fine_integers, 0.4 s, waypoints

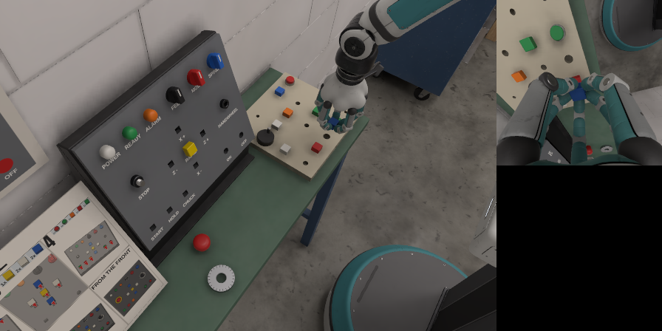R 512 17 96, 0 -1 -100, -29 96 -1, 18, tips 0 -17 146, 16 -5 145, 10 13 146, -10 14 146, -17 -5 146. Base. Camera 341 665 831, 30 -47 -83, -82 -58 4
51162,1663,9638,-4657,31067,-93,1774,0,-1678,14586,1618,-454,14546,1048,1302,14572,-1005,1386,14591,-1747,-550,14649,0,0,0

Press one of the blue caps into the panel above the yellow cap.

49654,13836,20369,-4186,28098,-770,324,0,-311,13777,-181,-202,13546,-301,-49,13471,2,-313,13389,399,123,13319,0,20,3
